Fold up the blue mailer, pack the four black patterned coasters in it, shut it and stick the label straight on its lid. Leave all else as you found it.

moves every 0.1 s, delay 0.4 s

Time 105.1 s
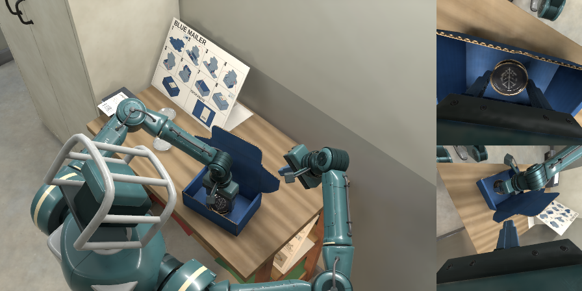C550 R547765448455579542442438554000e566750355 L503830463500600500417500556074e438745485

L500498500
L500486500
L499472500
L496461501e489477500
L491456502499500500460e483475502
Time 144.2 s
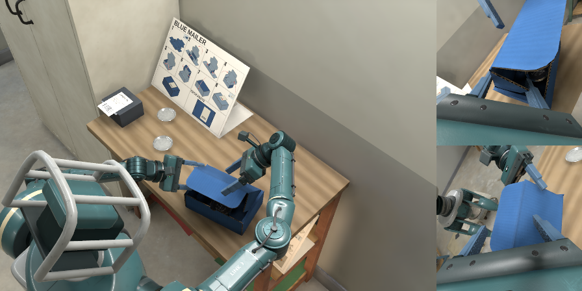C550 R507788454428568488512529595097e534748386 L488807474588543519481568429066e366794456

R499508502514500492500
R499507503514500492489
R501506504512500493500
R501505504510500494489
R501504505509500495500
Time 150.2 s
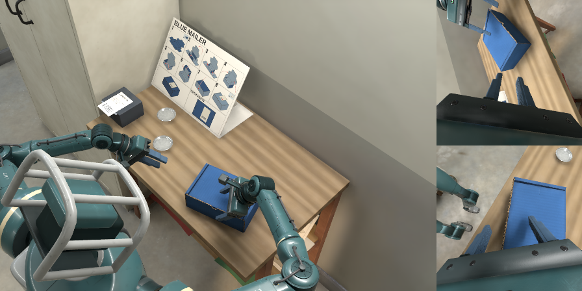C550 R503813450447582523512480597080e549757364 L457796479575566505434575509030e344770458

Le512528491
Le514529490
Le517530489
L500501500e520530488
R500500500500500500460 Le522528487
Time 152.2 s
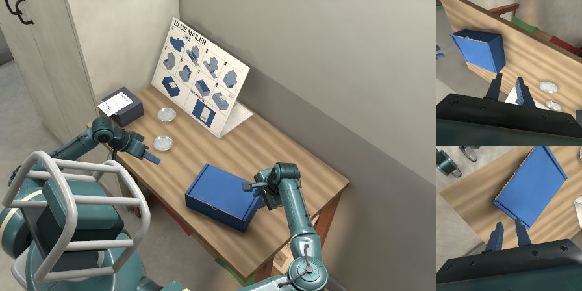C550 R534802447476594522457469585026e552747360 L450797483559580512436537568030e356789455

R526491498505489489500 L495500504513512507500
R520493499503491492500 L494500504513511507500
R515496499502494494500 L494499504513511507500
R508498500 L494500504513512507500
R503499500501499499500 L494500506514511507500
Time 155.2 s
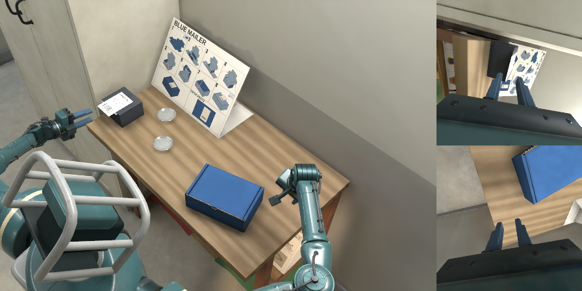C550 R556795445496595531426477563026e554742353 L383815551571520568514402514030e330771446

hold
hold
L503500504
L508500509
L513500511
L514500512
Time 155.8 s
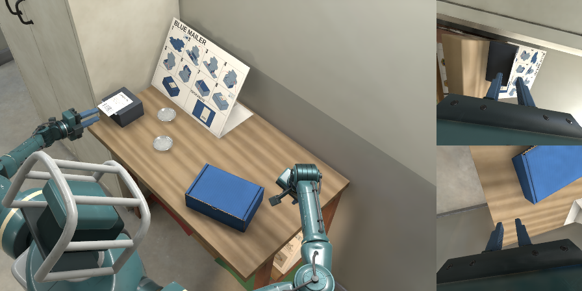C550 R556795445496595531426477563026e554742353 L387817554571518568513402512030e336777449

L511500511
L508500508
L504500504
L501500501
hold
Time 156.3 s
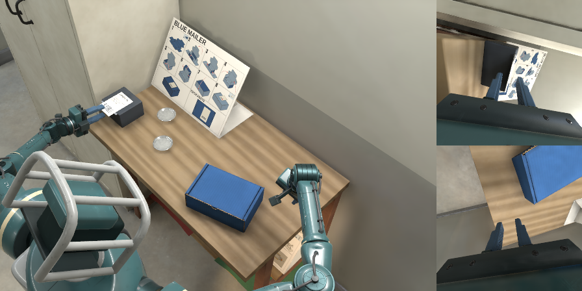C550 R556795445496595531426477563026e554742353 L393816560571518568512402512030e343780453

L500500500500500500470
hold
hold
hold
hold
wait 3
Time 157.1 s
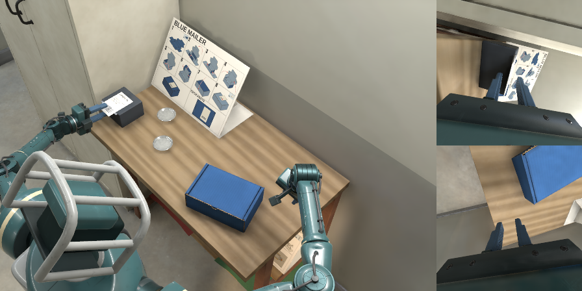C550 R556795445496595531426477563026e554742353 L394817561571518568513402512024e344780454

hold
hold
hold
hold
hold
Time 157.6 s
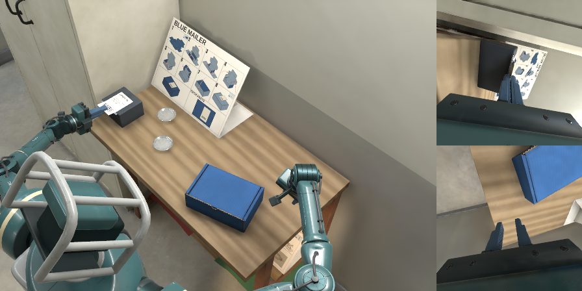C550 R556795445496595531426477563026e554742353 L394816561571517568512401512000e344780454

Le501505498
Le502510496
Le503511495
Le504511495
Le505511495
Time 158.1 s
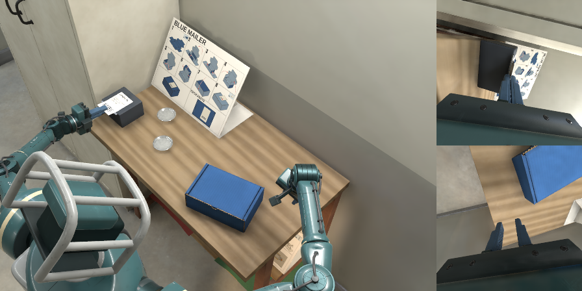C550 R556795445496595531426477563026e554742353 L394816561571517568512401512000e345781454

Le506512496
Le506512496
L499503500e507511496
L499501499e503507497
L498498499
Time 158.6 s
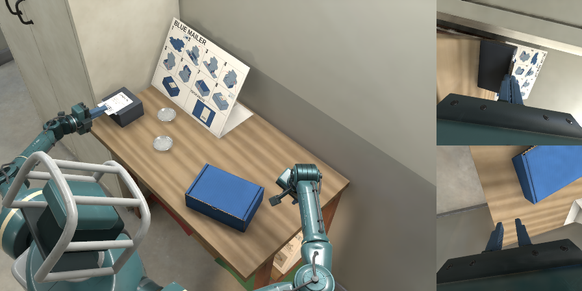C550 R556795445496595531426477563026e554742353 L394816561571517568512401512000e346786452

L496491496502500497500
L492483493506499494500
L491473486508499492500
L493466480508500492500
L507475473505498495500
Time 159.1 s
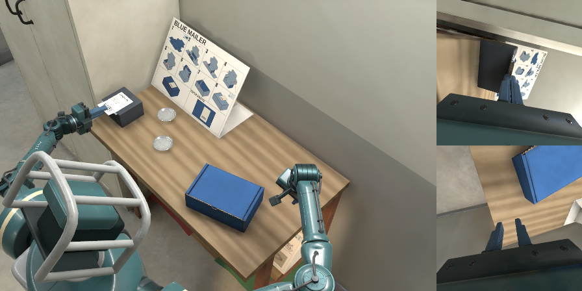C550 R556795445496595531426477563026e554742353 L394816561571517568513402512000e348790450

L525489467502497498500
L535498464501497499500
L536500464500496499500
L536500465500496499500
L537500465500497500500
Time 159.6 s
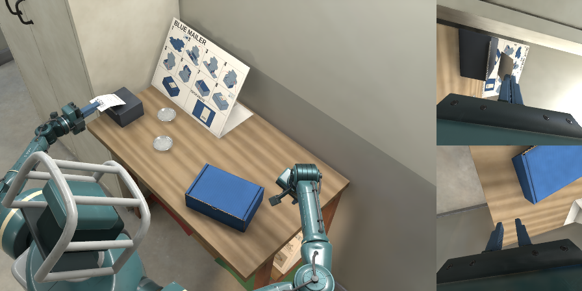C550 R556795445496595531426477563026e554742353 L392802552571501571501400501000e340793440

L537500465500497500500
L537500465500496500500
L537501464500497500500
L537501464501497500500
L536500465501497500500
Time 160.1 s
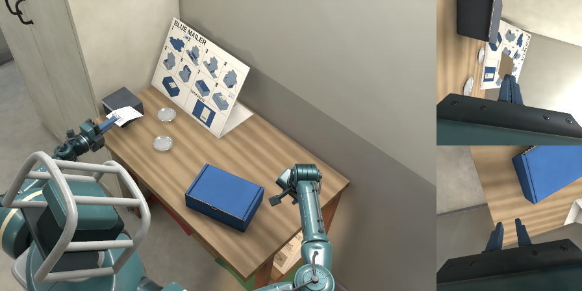C550 R556795445496595531426477563026e554742353 L414802530565501576500400501000e335798427

L536500465500496500500
L537500465500496500500
L537500465500497500500
L536500465500497500500
L536501465500496500500
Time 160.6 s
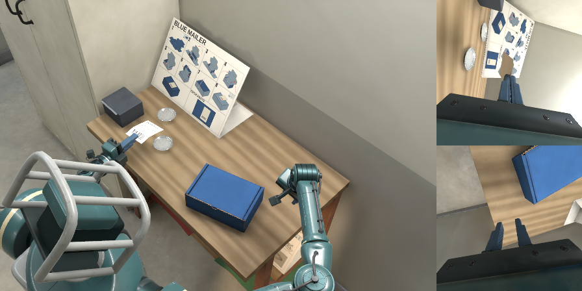C550 R556795445496595531426477563026e554742353 L435802510559500581500400500000e342806423

R497502503500499498500 L536501465500496500500e538521483
R494503506499497496500 L537500464500497500500
R491504510499496495500 L536500465500497500500
R491505512499495494500 L536501465500497500500
R490507512499495494500 L538502467500497500500e540509482
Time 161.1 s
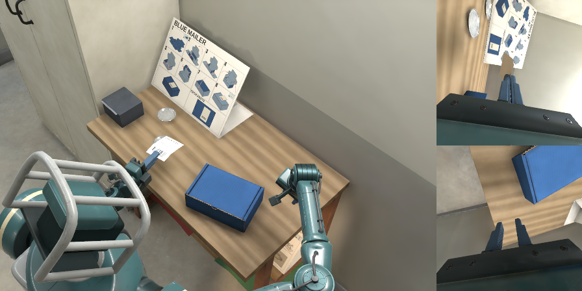C550 R556795445497595531426477563026e554742353 L453802493553500585500400500000e356817417

R489507512499495493500 L540503469500497499500e540505489
R488506512498494493500 L543506472e539501497
R489505512498494493500 L545508476e537498510
R491505512499495494500 L543508480e535495519
R491505511499496495500 L539507483e532493519
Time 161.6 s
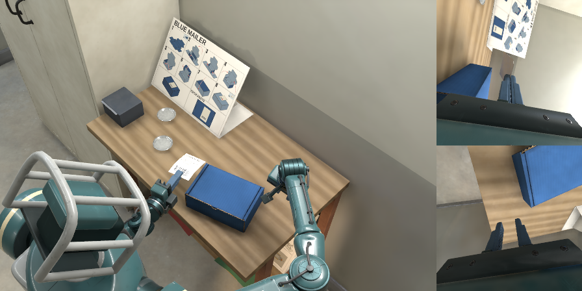C550 R551798451504596529418487556026e551742361 L476803472547500588500400500000e383825405

R493504508499497496500 L529506488e526494510
R495503505500498497500 L520504492e518497501
R498501502500499498500 L510502495e509499499
L503501498
hold
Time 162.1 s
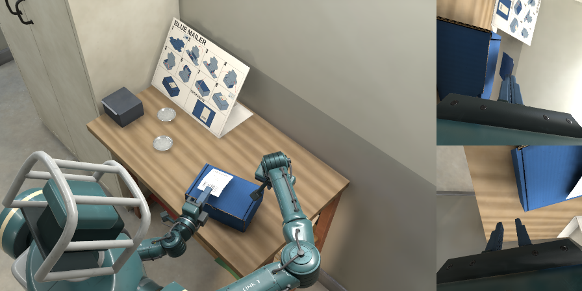C550 R545801457513595527412498548026e548741368 L499806460546499589499400499000e401823412

hold
L500501500
R498500501 L500503500499500501500
R491501507 L500506500497500502500e500499502
R481503513501500500500 L500508500496500502500e500499504
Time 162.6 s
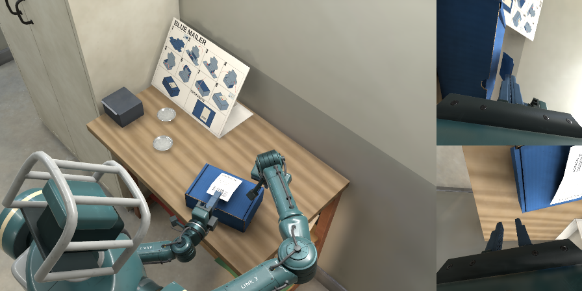C550 R544801458515595527412500547026e547741369 L502808458546500589500400500000e403822411

R473504519 L500509500495500502500e500500501
R467504523501500499500 L500508500494500503500e501500498
R464504525 L500506500494500503500e501499501
R464504525501500500500 L500506500495500503500e501499504
R465505525 L500505500495500503500
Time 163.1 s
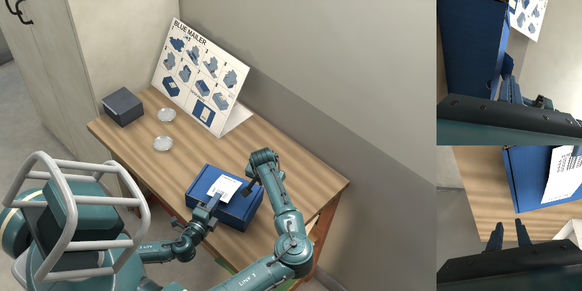C550 R538802462515595528412500547026e545742372 L502810458546505588502400504000e403822412

R468508524502500499500 L500504500496500502500
R476518518
R485526511
R494524505e493510506
R498517501
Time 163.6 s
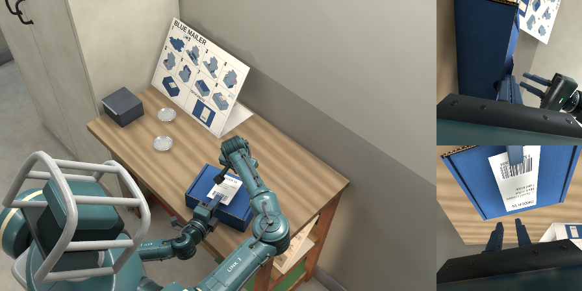C550 R519805476515594529412500547026e534743387 L502814458546516587508401514000e404822413

R500511500
R500509500
hold
L500500500499500500514
L500500500499500500510
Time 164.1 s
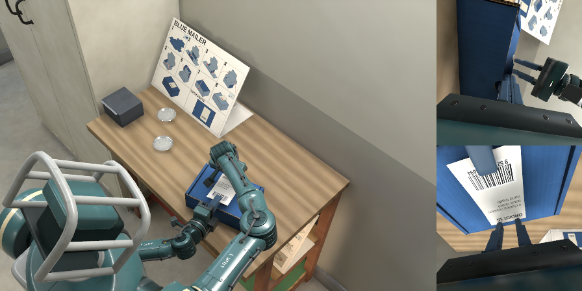C550 R513816480516594530412500547026e527749393 L502814458546517587508401515000e404822412

L500499499
L498501498
L497499495
L495499491e495501500
L493500488e494501502
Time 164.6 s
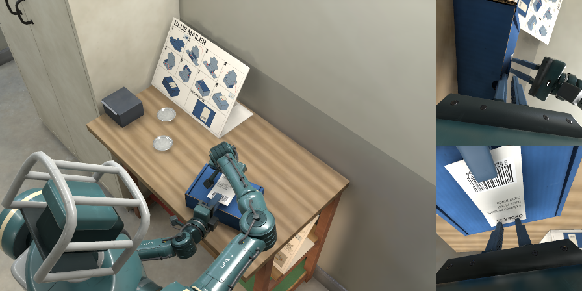C550 R513816480517594531412500547026e527749393 L502813458546517587508402516009e405822412

L492500485e493501499
L491501483499500501490e493501500
L491506484493500503500e497500503
L493512486488500506500e501500503
L497519493491500505500e500500502
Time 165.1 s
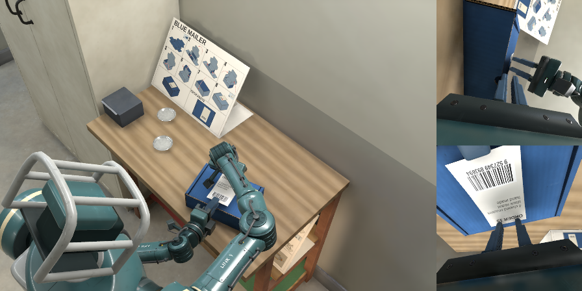C550 R513816480517594531412500547026e527749393 L499813453546518587508402516010e402822412

L501524501
L504520507
L504510509e500500497
R500505499 L504503507e501500496
R499504497 L502501504
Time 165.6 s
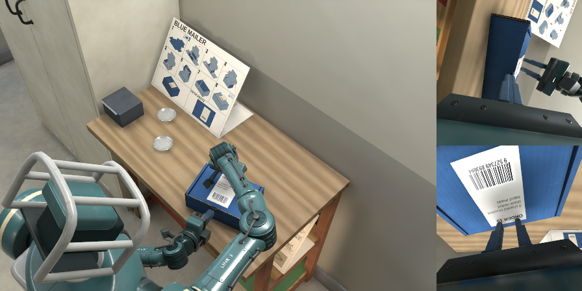C550 R513816480517594531412500547026e527749393 L496819447544531584514405528000e401823413

R495505491498499501500 L501500502
R491505484496500503500
R488506477495500503500
R486506474495500503500
R485507472494500503500
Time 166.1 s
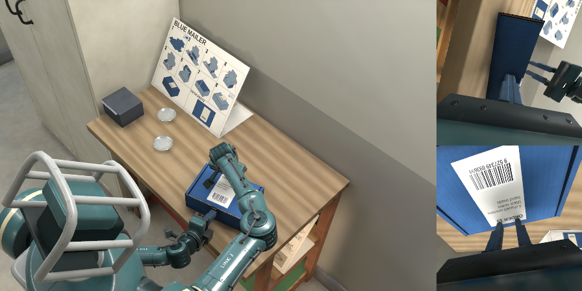C550 R513816479516594530411500546026e528749392 L498823450544531584514405528000e401823412

R485507472495500503500e510497492
R487507474495500503500
R487507476494500503500
R490507480494500503500
R492506484495500503500
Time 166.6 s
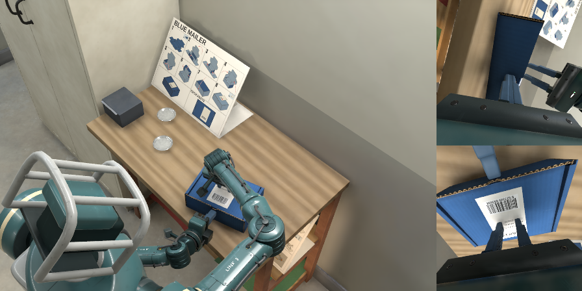C550 R507817468513596524411500546026e532749389 L498823450544531584514405528000e401823412

R495506490
hold
hold
hold
R499492497498500501540 L492496494
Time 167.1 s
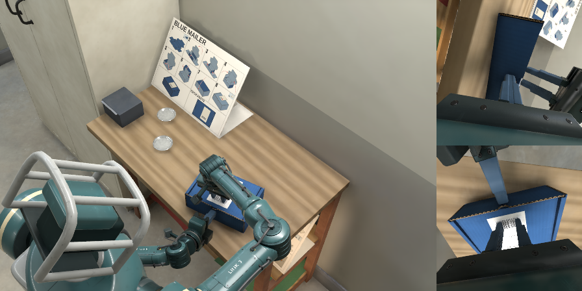C550 R502817459509598517411500546026e535747386 L498823450544531584514405528000e401823412

R501478495498500501540 L482490488500500500540e486502501
R512466490500501500539 L470484491500500500540e478502506
R524467481 L463480499500500500540
R534475475e524485467 L460478505500500500540
R538483471e524488463 L460477509501500500540
R537487472 L463479510501499500540
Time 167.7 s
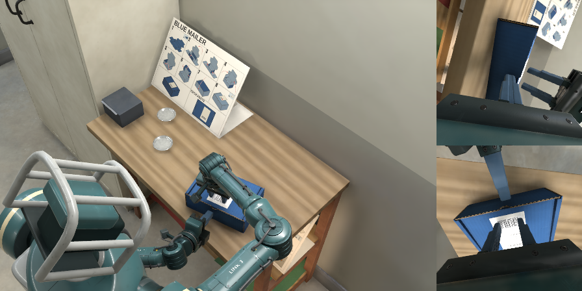C550 R503811457508598515411500546045e537743383 L492820447544531584514405528002e395823413

R534490475 L467482509500499500536
R526492481 L475486507
R517495487 L483491505
R508497494 L491495503
hold
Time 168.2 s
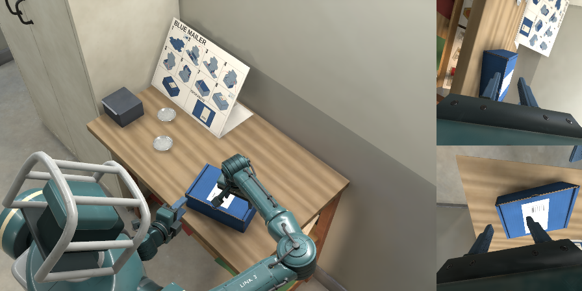C550 R520800444508598516412500547070e547738368 L473809450544531584514405527043e382823417

hold
hold
hold
hold
hold
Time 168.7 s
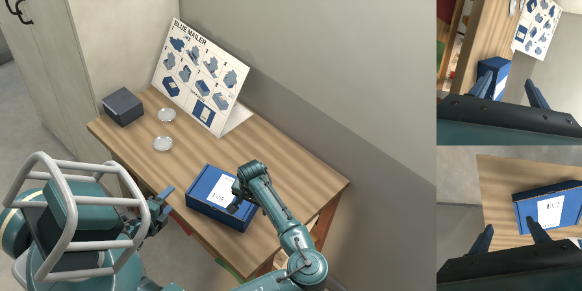C550 R528797438508598515412500547070e551738360 L465804452544531584514405528070e376822418

hold
hold
hold
hold
hold
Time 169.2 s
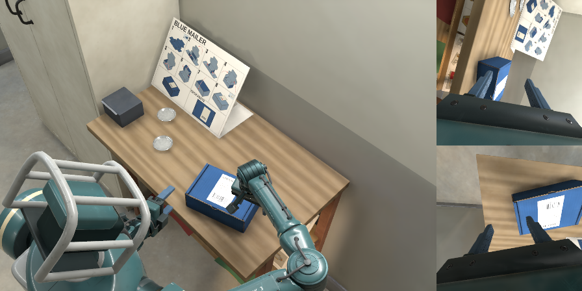C550 R528797438509598515412500547070e551738360 L465804452544531584514405528070e376822418

hold
hold
hold
hold
hold
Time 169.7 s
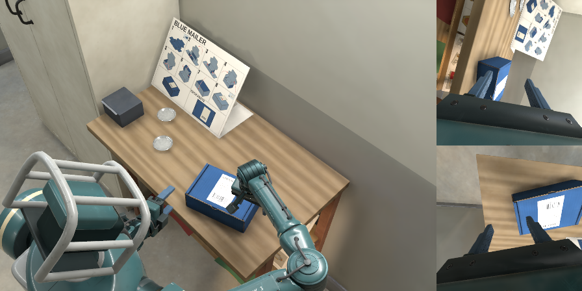C550 R528797438509598515412500547070e551738360 L465804452544531584514405528070e376822418

done
